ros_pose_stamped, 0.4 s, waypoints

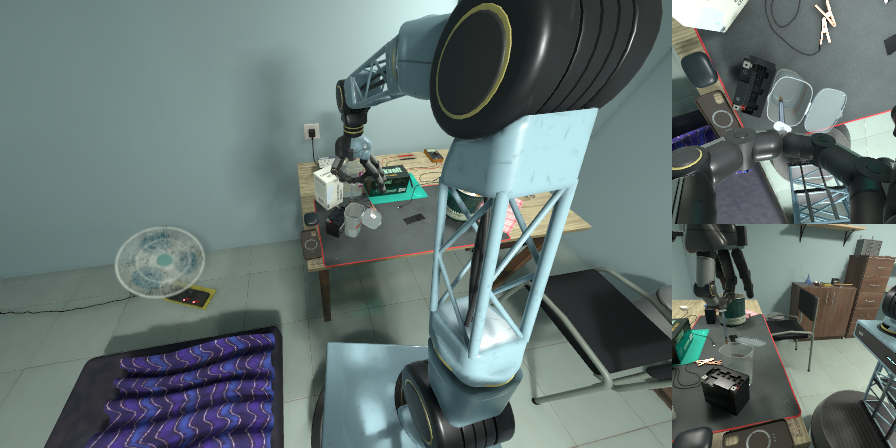R 664 168 1003, -4 -4 -100, -14 -99 5, 0, tips 0 -12 158, 30 107 170, 0 7 160, -30 107 170. Base. Head 2 48. Camera 19 206 1496, 67 2 -74, 3 -100 0
pose: {position: {x: 0.6635, y: 0.1679, z: 1.0034}, orientation: {x: 0.997, y: -0.069, z: -0.016, w: 0.023}}
gripper: {position: 0.0000}
thumb: {thumb_x: 0.0000, thumb_y: -0.0124, thumb_z: 0.1579}
index: {index_x: 0.0303, index_y: 0.1065, index_z: 0.1704}
middle: {middle_x: 0.0000, middle_y: 0.0068, middle_z: 0.1598}
ring: {ring_x: -0.0303, ring_y: 0.1065, ring_z: 0.1698}
base: {forward: 0.0000, left: 0.0000, turn_left: 0.000}
head: {pan: 0.034, tilt: 0.839}

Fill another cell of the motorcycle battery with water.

pose: {position: {x: 0.6484, y: 0.1702, z: 0.9413}, orientation: {x: 0.970, y: -0.205, z: -0.028, w: 0.124}}
thumb: {thumb_x: 0.0000, thumb_y: -0.0073, thumb_z: 0.1549}
index: {index_x: 0.0303, index_y: 0.0963, index_z: 0.1750}
middle: {middle_x: 0.0000, middle_y: -0.0013, middle_z: 0.1558}
ring: {ring_x: -0.0303, ring_y: 0.0961, ring_z: 0.1750}
base: {forward: -0.0001, left: 0.0000, turn_left: 0.000}
head: {pan: 0.035, tilt: 0.839}
